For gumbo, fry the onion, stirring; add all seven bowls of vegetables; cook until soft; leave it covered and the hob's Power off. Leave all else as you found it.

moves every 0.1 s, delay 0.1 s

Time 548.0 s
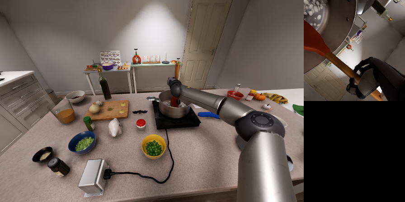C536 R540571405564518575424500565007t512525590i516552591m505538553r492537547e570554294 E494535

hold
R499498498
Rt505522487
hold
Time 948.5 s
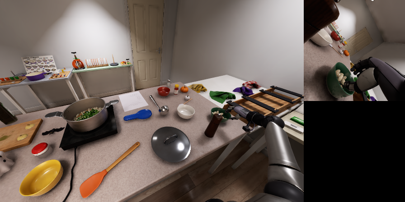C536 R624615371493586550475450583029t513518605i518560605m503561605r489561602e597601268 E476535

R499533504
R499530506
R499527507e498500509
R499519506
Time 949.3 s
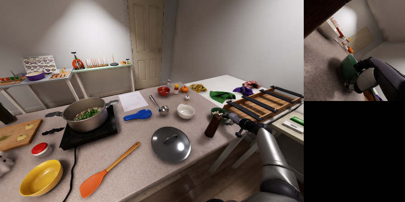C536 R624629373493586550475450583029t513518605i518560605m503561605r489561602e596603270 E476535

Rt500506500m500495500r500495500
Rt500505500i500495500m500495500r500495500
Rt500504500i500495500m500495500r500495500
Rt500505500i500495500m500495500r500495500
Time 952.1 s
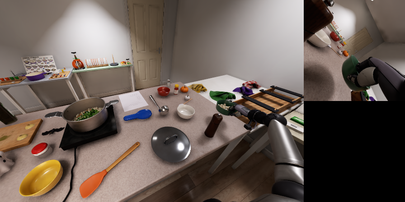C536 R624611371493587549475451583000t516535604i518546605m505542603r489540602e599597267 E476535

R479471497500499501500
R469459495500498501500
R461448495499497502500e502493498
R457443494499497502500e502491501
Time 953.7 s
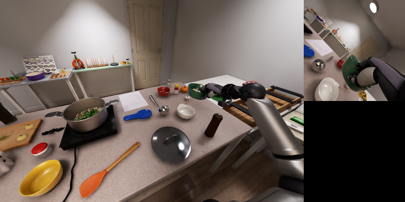C536 R563573363478589541467454582000t515535604i518546605m505542603r489540601e600589269 E476535

R425498490498494504500t499536476m499492496r502493497
R425499490498494503500
R425499490498494503500
R425499490498495503500
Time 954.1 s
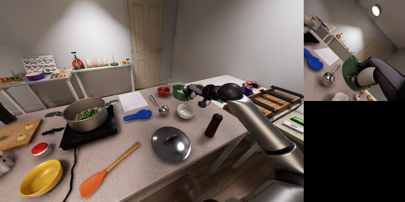C536 R540573360473589537463455581000t515535604i518546605m504542604r490540602e599585273 E476535

R425499490498495504500m500493496r501495497
R425499490498494504500
R425499490498494504500
R425499490499494504500t499536476r501493496
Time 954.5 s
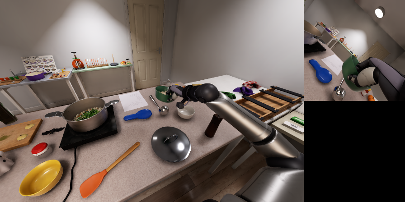C536 R517574357467589533460456580000t515535604i518546605m504542604r490540602e596578282 E476535

R426499490499494504500
R426499490499494504500
R426498490498494504500
R425499490498495503500t498536476i498474485r502495497
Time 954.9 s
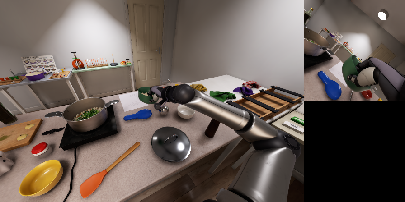C536 R495574354462588529457456579000t515535604i517546605m504542604r489540601e588569292 E476535

R425499490498495503500
R425499490498495503500
R426499490498494504500m500494497r501493496e449480529
R426498490498494504500e446484527
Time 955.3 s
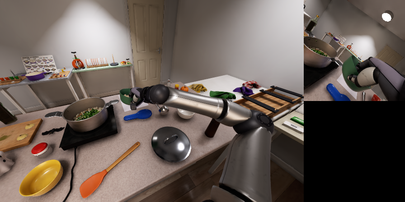C536 R472574352458588524454457578000t514535604i517546605m504542604r490540601e575559302 E476535

R426499489498494504500
R425499489499494504500
R425499489499494504500
R425498489499495504500
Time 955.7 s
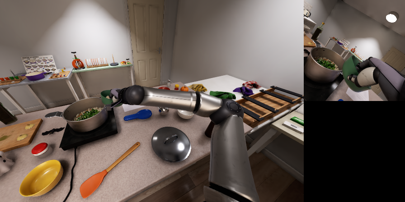C536 R449574349453587518451457576000t514535604i517546605m503542604r489540601e557555310 E476535

R426498490498495504500
R426498490498495504500e435500506
R426498490498495504500t497536476i498473484m501495497e434504502
R426499489499494504500
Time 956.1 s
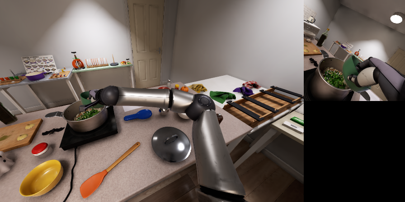C536 R429574346450585514449457574000t514535604i517546605m503542604r489540601e538552313 E476535

R428498490499495504500
R433498490499495504500
R446498492499496503500
R460498494
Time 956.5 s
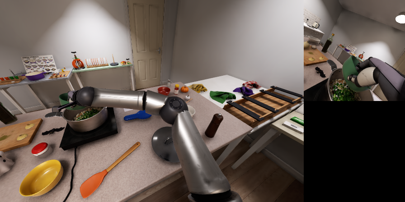C536 R404574343446584508445458572000t514535604i517546605m503542604r489540601e517554312 E476535

R477498497
hold
hold
R500498499500500501500
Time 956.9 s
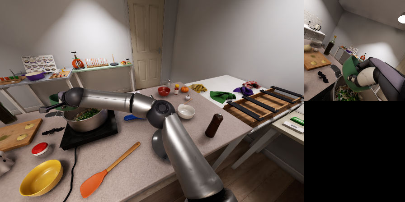C536 R396574342445583507445457571000t514535604i517546605m503542604r489540601e507555309 E476535

hold
hold
R501498499501500501500
hold
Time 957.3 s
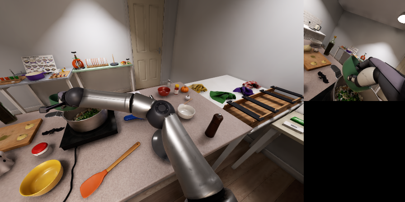C536 R395574342445583506445457572000t514535604i517546605m503542604r489540601e507555308 E476535

R501498499500500501500
R501497499498500502500
R501498499494500504500
R501498500489500508500
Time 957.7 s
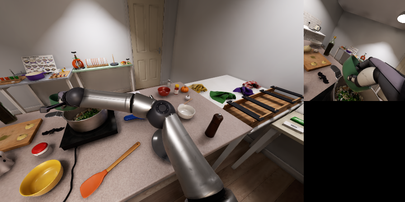C536 R396574342444582506445458572000t514535604i517546605m503542604r489540601e507555309 E476535

R501498500484500511500e506515508
R502499501481500513500
R502499501479500514500
R503498502479500515500
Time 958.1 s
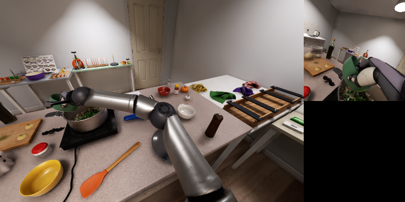C536 R395574342435576492449465579000t514535604i517546605m503542604r489540601e509559311 E476535

R503498503479500515500
R503497503479500515500
R504497505478500515500
R505495506478500515500
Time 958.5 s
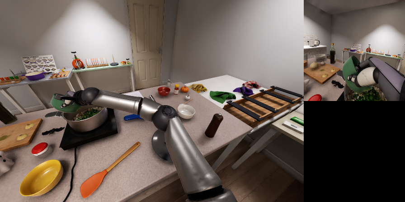C536 R396573342424561476454477586000t514535604i517546605m503542603r489539601e511564313 E476535

R506495507478500515500
R507495508478500515500t497536476i498473483m501495498
R507495509478500515500
R508495511478500515500
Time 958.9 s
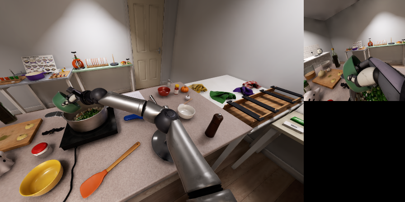C536 R397571344416541463457491590000t514535604i517546605m503542604r489539601e514569315 E476535

R509496512478500515500e503528504
R510496513479500515500
R510497514478500515500
R510498514479500515500
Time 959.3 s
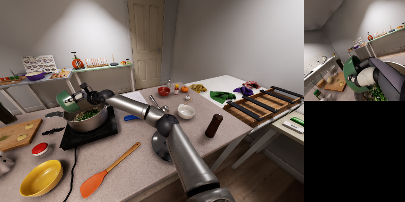C536 R400570348412518456457506590000t514535604i517546605m503542604r489538601e515577316 E476535

R510499515478500515500
R510500514478500516500
R510501514478500516500r502496498
R511502514478500515500
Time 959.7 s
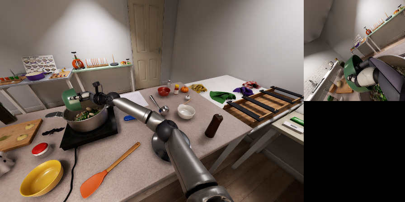C536 R403569353411493455455520587000t514535604i517546605m503542604r489538600e516585316 E476535

R510503513478500515500
R510504513478500515500
R510504513479500515500t497537475r500497498
R509504512480500514500
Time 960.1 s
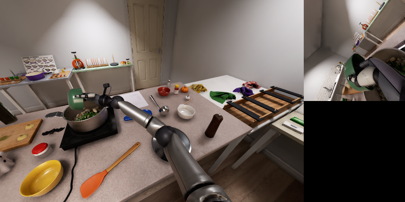C536 R406570358414469460450533580000t514534604i517545605m503542604r491538600e515593315 E476535

R508503511482500512500
R506503508485500510500
R505502506488500508500
R503501503492500506500
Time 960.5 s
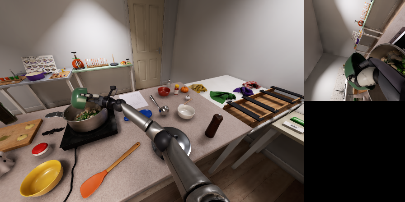C536 R409571362419451467446542573000t513534604i517545605m503542604r490539600e514598313 E476535

R502500501496500503500
R500498498501500500500
R497498495505500497500
R495496491511500493500
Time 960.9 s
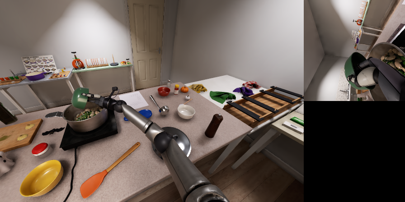C536 R409571363420448470444543571000t513534604i517545605m503542604r490540601e514600312 E476535

R493495487516500490500
R490493483522500486500
R488493480526500483500
R487492478530500480500
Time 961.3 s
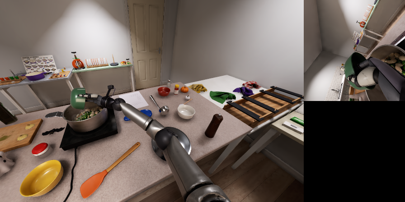C536 R407570359415463462449536578000t513534604i517545605m503542604r490540601e515596314 E476535

R486493477533500479500
R486494477534500478500
R486496477535500478500
R487498478535500478500e498458500
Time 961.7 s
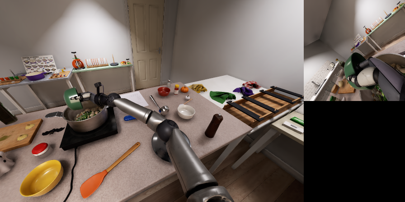C536 R402570352411497455455518587000t513534604i517545605m503542604r490539601e516585316 E476535

R488500479535500478500e497460497
R488501479534500478500e495460494
R488502480534501478500e492462492
R489502482534501478500
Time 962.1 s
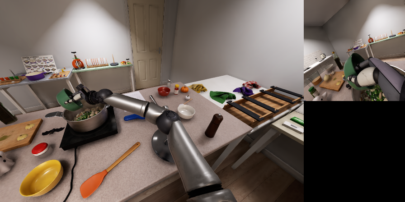C536 R399571347414529459456498590000t513534604i517545605m503542604r490540601e515572316 E476535

R491502484535500478500
R493501488535500478500
R495500490534500478500
R496500493533500478500
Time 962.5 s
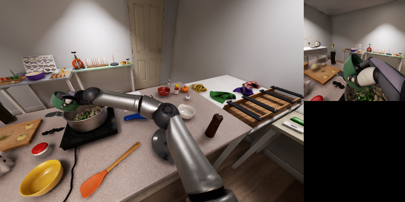C536 R396573343424561476454476585000t513534604i517545605m503542604r489540601e512561313 E476535

R497499494530500480500
R498499496524500484500
R499499497517500490500e493491493
R500499498510500494500
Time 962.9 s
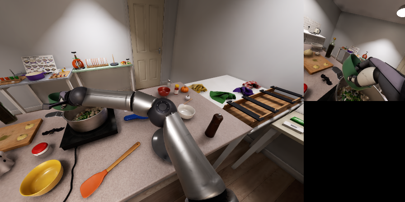C536 R395574342440580499447461575000t513534604i517545605m503542604r489541601e508553308 E476535

hold
hold
hold
hold
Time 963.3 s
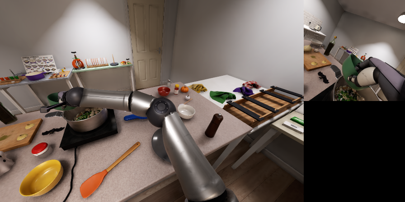C536 R395574342444583506444457571000t513534604i517545605m503542604r489541601e507552307 E476535

hold
R501498498
R502498497
hold
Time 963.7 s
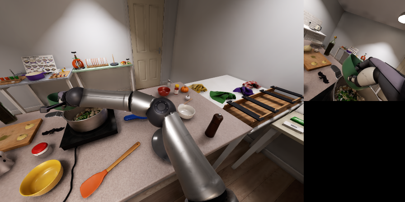C536 R396574342444583506444457571000t513534604i517545605m503542604r489541601e507552307 E476535

hold
hold
hold
R508499499501501500500
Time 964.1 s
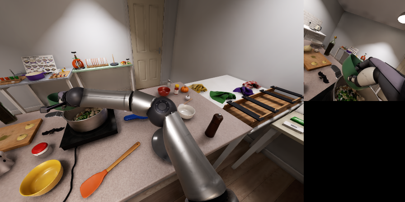C536 R396574341444583506444457571000t513534604i517545605m503543604r489541601e507551307 E476535

R517499501
R535498503502503499500
R551498505502504498500e548490510
R565497506503504497500e560490510
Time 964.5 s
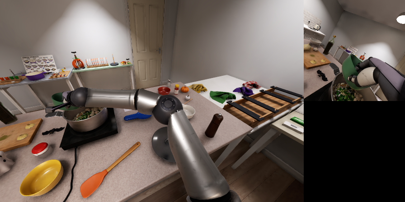C536 R402574342445583508445457572000t512534604i517545605m503543604r489542602e512550308 E476535

R572498507503505497500
R575498507503505497500
R576499507503505497500
R575499507503505497500
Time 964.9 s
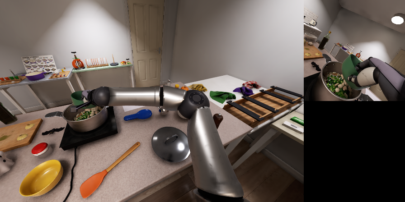C536 R423574345448584513448456573000t512534604i517545605m503543604r489542602e531547311 E476535

R576499507503505496500e567505491
R575499507503505496500e566509488
R576499507503505496500e565513484
R575499507503505496500e563516480
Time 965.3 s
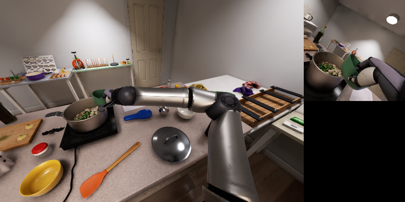C536 R447574348452585519451456575000t512534604i517545605m503543604r489542602e551548309 E476535

R575499507503505496500e561520477
R575499507503505496500
R575499507503505496500
R575499508503505496500
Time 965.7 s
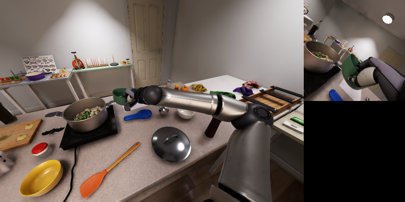C536 R470574352456586524453455576000t512534604i517545605m503543604r489542602e571553303 E476535

R574499508503505497500
R574499508503505497500
R574499507503505497500
R574499507503505496500t499536476i498475485m501494496r502493497
